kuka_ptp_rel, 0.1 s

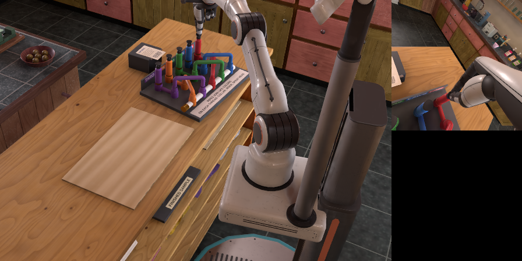R joints 62 54 48 -20 47 -1, 470 -755 173, 0 -2 -100, 36 -93 2, 0, tips 21 54 178, 24 70 177, 9 62 99, -14 58 88, -30 57 80. Torso joints 575. Base. Camera 84 1125 1234, 15 -74 -65, -97 -23 5

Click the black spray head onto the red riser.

PTP_REL {A1 0.00, A2 0.12, A3 0.22, A4 0.06, A5 -0.40, A6 0.18}
SET_ring({ring_x 0.1, ring_y 0.3, ring_z -1.0})
